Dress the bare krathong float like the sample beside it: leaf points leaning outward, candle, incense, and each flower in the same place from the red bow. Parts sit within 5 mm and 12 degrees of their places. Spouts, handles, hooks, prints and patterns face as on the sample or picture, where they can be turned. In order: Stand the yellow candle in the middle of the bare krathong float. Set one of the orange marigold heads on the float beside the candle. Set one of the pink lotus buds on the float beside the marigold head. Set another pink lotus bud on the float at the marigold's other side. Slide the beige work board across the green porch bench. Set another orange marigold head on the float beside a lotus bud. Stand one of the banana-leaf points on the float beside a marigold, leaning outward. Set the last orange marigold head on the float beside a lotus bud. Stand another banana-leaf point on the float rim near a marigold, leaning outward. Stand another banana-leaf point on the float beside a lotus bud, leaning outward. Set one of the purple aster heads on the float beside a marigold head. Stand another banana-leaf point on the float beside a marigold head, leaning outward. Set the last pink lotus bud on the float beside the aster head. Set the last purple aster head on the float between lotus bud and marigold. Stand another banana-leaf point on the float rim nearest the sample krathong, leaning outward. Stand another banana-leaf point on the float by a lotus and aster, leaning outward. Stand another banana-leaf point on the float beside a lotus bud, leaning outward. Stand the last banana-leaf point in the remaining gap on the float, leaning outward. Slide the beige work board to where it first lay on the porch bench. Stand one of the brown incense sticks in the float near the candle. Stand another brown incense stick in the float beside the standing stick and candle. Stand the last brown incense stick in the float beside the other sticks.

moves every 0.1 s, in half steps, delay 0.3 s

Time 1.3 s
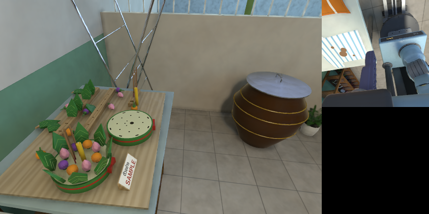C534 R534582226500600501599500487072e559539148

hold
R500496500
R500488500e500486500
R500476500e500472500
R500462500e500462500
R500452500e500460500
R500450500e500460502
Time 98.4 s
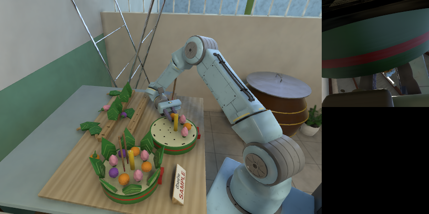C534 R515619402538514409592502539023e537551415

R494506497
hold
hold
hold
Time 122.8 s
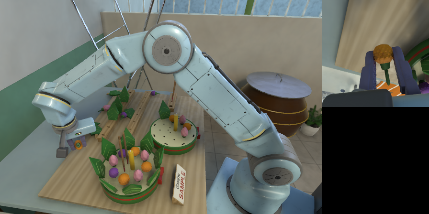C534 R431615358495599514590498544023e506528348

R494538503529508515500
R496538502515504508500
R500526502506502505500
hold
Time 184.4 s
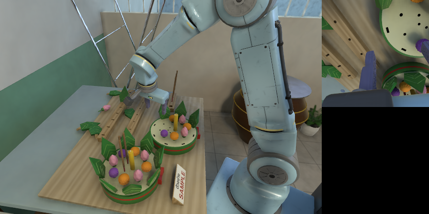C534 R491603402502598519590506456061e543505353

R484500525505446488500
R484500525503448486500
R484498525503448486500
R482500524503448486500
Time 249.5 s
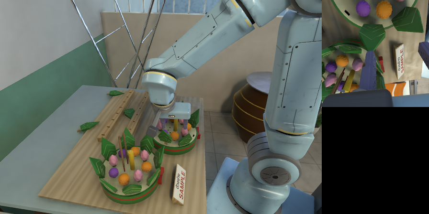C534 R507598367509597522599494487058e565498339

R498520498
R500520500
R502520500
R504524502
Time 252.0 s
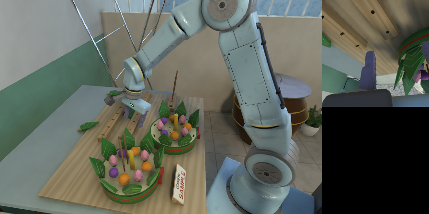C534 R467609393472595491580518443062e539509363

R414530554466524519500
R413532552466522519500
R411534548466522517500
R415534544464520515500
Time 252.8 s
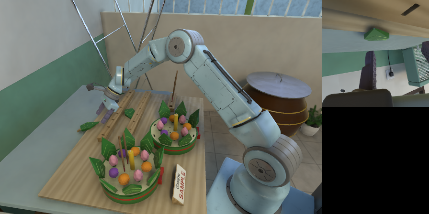C534 R430623416442573464551498414062e521541397

R490506497
hold
hold
R489514493498500498500
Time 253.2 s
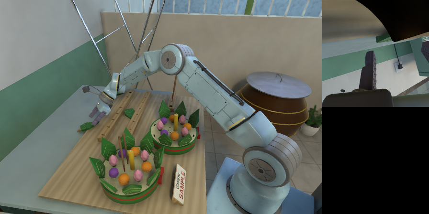C534 R422628417437566460547491412062e516554402

R477526486496498496500
R474532481498498496500
R481526484
R491514489
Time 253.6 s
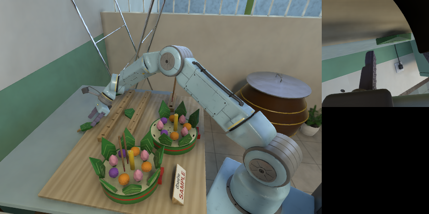C534 R420630416437566459547490412062e515555401

R497504492
R499504494500500500477
hold
hold
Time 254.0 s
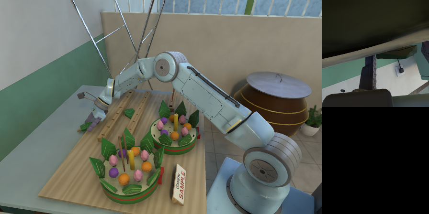C534 R417634413438567458547489412061e510560400

hold
hold
hold
R500506502
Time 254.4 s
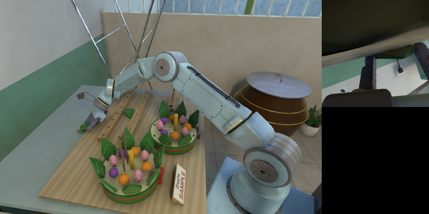C534 R417634412439567457547488413050e510559400

hold
hold
R500488504504500500493
R502468502
R506454497512492503500
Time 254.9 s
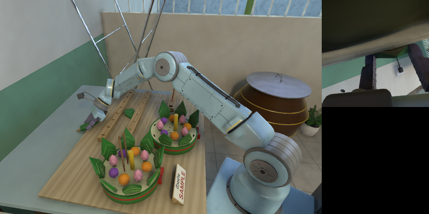C534 R417634412439566457547487413044e510559400

R515452493521482508500
R523456490529472511500e528456497
R531458487533466511500
R536462485535464511500
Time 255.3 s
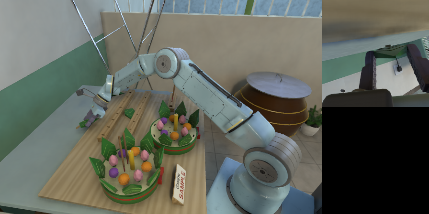C534 R418628412439568459549492413042e512555398

R538464484535464511500
R542470482535462511500
R544472482535462511500
R544474480533462509500
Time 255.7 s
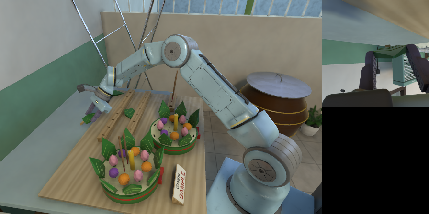C534 R424619409442572462568517429041e518544397

R544478480531460509500
R546480480533460509500
R548480479533460509500
R548482479531460507500
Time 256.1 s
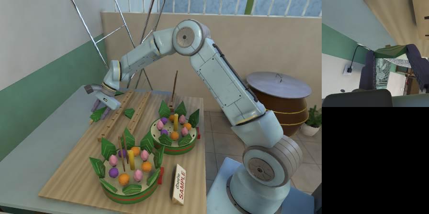C534 R433613405446577466582539458041e526534394

R548486479531458507500
R548486479529458507500
R550486479529458507500
R548488479527456507500
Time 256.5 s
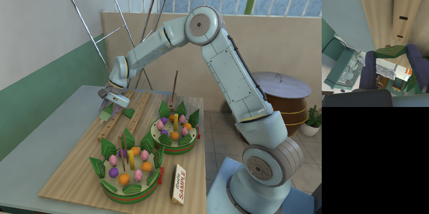C534 R444608401451582470586551496041e535526391

R550488479527456507500
R550490479528456505500
R550492479528456505500
R548494479528456505500
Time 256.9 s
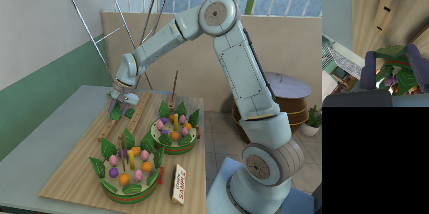C534 R455605396456585473578552535041e543519388

R550494479526456505500
R551494477526454503500
R551496477524454502500
R551498477524454502500e536484483
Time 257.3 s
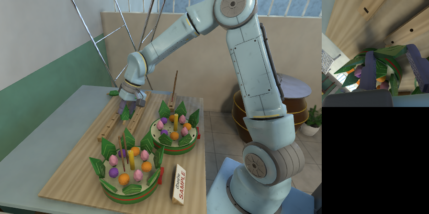C534 R466604392460589478558543569041e551513383

R552500479524454500500e534484483
R552502479522452500500e530484477
R550504479520452500500e529484475
R550506479520452500500
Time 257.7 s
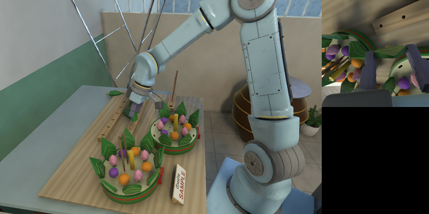C534 R477603387465592482529529591041e559508378

R548510479520452500500
R546518480520454500500
R542524482516458498500
R529530487512468499500
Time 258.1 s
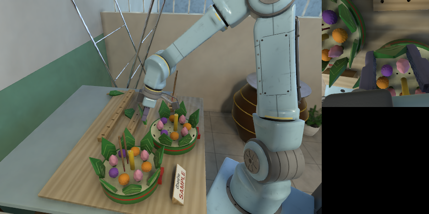C534 R488603382471595486493513599041e565505373

R517532494508480499500
R508522497
hold
hold
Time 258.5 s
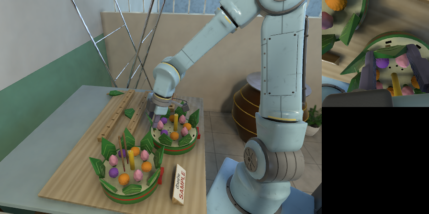C534 R497608378475596490463500593041e568504371

hold
R497500506500500504500
R497502508
R497506506500500504500
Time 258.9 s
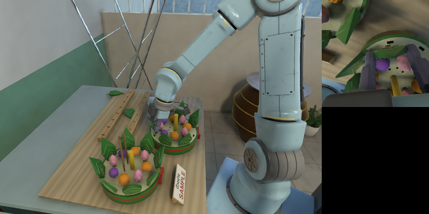C534 R498611378477597490459499591041e567504372

R498508502
R498508502
R498508500
R498508500
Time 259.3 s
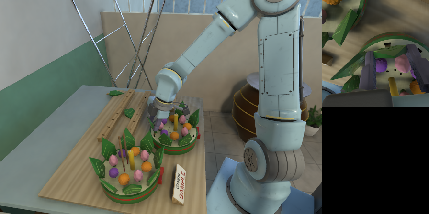C534 R497612379474596490459498591041e567505373

R500508500
R502508500
hold
R500504500500500498500
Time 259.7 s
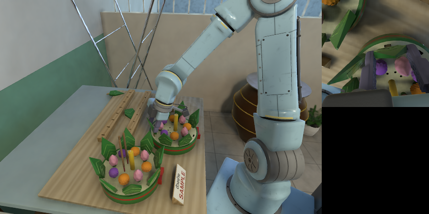C534 R497614379474596490459498591041e566505374

hold
hold
R502506500
R502512500
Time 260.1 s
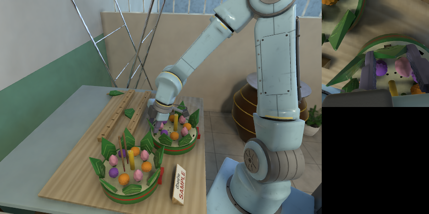C534 R497614379474596491459498591041e566505375

R502512500
R502510500500500500516
R505508494
R503506490498500498500
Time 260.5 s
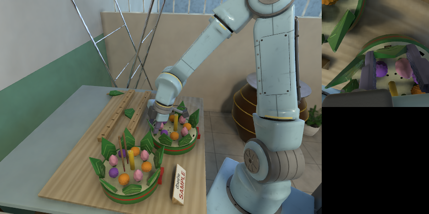C534 R497615379474596491459497591041e565506375

hold
hold
R502500500
hold
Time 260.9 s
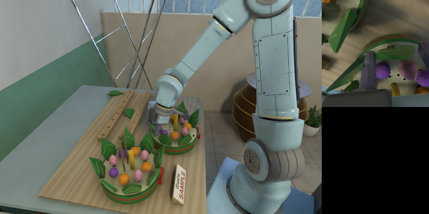C534 R498616378474596491459498591057e564506375

hold
R500498498
R502494498
R506478499
R510460503500500498500
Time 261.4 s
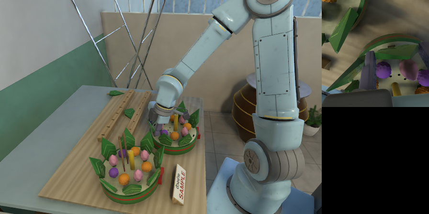C534 R498616378474596491459498591057e564506375

R507452507505500488500
R499454508508500477500
R483454508513500467500e472498483
R472454515516502459500
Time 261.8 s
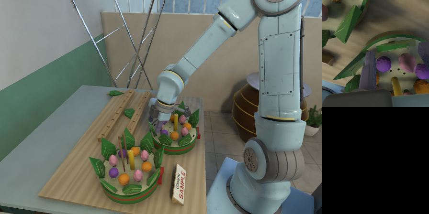C534 R499611378475596491459498591057e568504371

R464456519518502458500
R462464516518502458500
R471486513513502469500
R479510508508502481500
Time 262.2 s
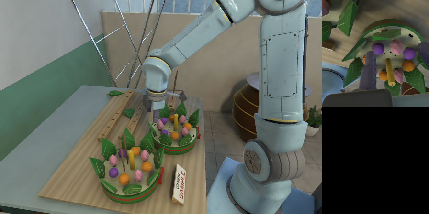C534 R496601380498600500460499591057e563503367

R492514503
hold
hold
R500500500
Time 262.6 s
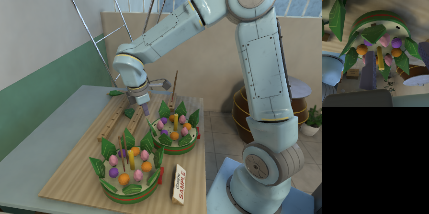C534 R490597383521597510461499592057e550508372

hold
R500508502500500498500
R500518504
R500522502
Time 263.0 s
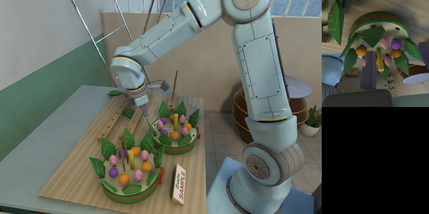C534 R489598383522597510461499592057e549508372

R500520498
R498518498
R502522500
R504524500
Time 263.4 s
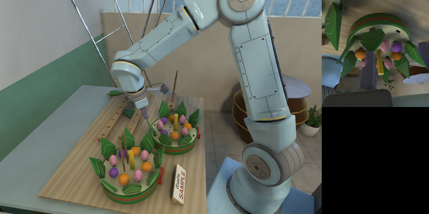C534 R489601383522597510461500592057e548509374

R502524500
R502518502
hold
hold
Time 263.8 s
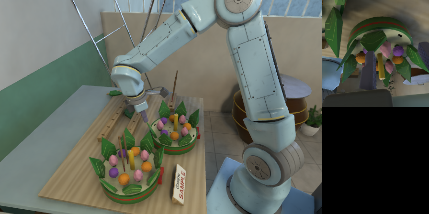C534 R489604382522597510461500592057e546510375

hold
R502486502
R497468508502502502500
R481468528503514506500
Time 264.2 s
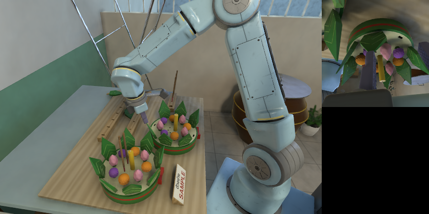C534 R489606383522597510461500592057e545511375

R465486553505526511500
R451510574506536517500e482524538
R444526583508542521509e473534548
R441538587508544521500e469540549
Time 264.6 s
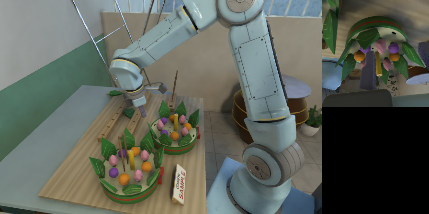C534 R486600387520597510468497595057e547510374

R441542585506544521500e467544547
R444546583506544521500e467548547
R444550581504544520500
R448554577502542522500
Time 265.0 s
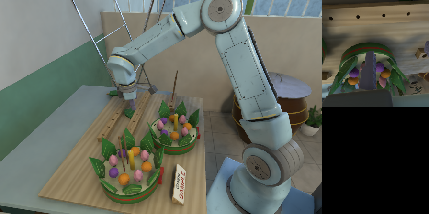C534 R474606405509599511500489599066e541517383

R455556568502540520500
R469552547501530514500
R483544526499516510500
R495524512501508506500
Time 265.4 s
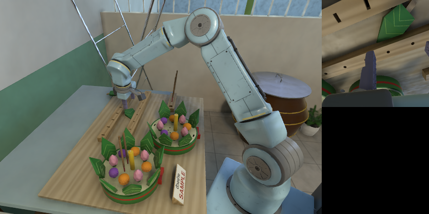C534 R463618422497599512533490594066e534528394

hold
hold
hold
R500518504494498501500
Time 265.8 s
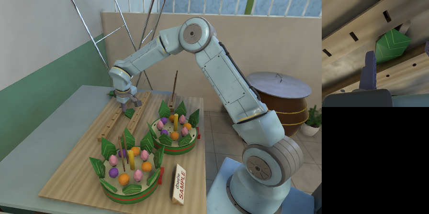C534 R459625428493599513545492589066e531535398

R499536506490496503500
R499544506492498503500
R498536502
R500522504
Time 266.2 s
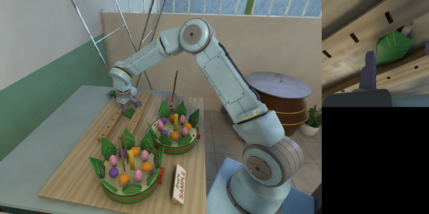C534 R459628428492599510544495590066e531536399

R501520506500500500476
hold
hold
hold
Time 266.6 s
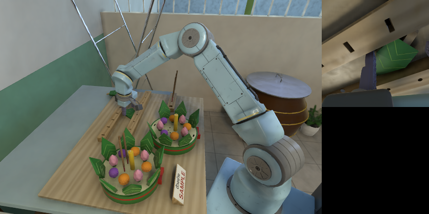C534 R459632429490599508543497590066e530539402

hold
hold
hold
hold
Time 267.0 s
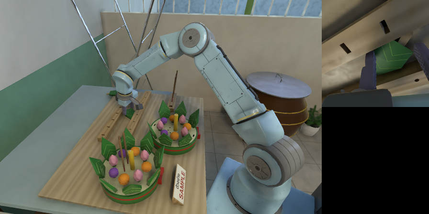C534 R460632430490599508544497590051e531539403

R497520494500498498517
hold
hold
R497520494
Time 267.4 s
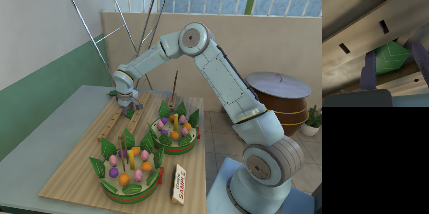C534 R460632430490599508544497590048e531539403

R497520494498500500500
hold
hold
hold
R499506494498500500505
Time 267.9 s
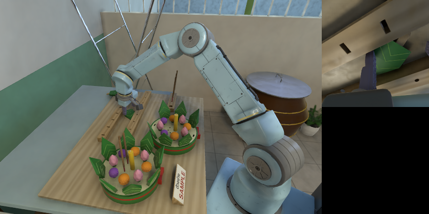C534 R460632430490599509543496590067e530539402

R498496496
R498490496
R498486496
R499490492
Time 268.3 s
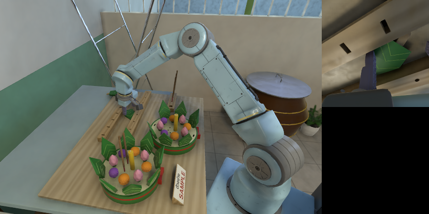C534 R460632429491599508543497590067e530539402

R499496492
hold
R500500498
hold
